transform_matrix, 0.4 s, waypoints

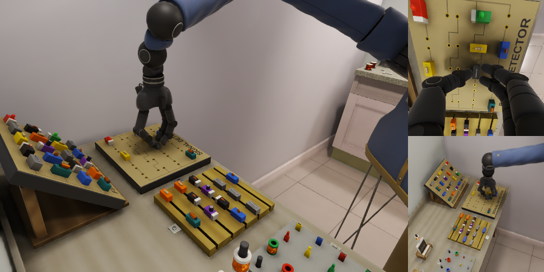R 852 -77 838, -1 -1 -100, -68 -74 2, 15, tips 0 -19 175, 15 19 177, -15 18 178. Base. Camera 666 664 1261, 4 -88 -47, -99 -8 7
matrix: 0.736 -0.677 -0.014 0.852 -0.677 -0.736 -0.010 -0.077 -0.003 0.017 -1.000 0.838; gripper: 0.015; thumb: 0.000 -0.019 0.175; index: 0.015 0.019 0.177; middle: -0.015 0.018 0.178
base: 0.000 0.000 0.000

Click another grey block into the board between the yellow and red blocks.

matrix: 0.736 -0.677 -0.014 0.838 -0.677 -0.736 -0.010 -0.065 -0.004 0.017 -1.000 0.863; gripper: 0.020; thumb: 0.000 -0.022 0.176; index: 0.015 0.021 0.178; middle: -0.015 0.021 0.178
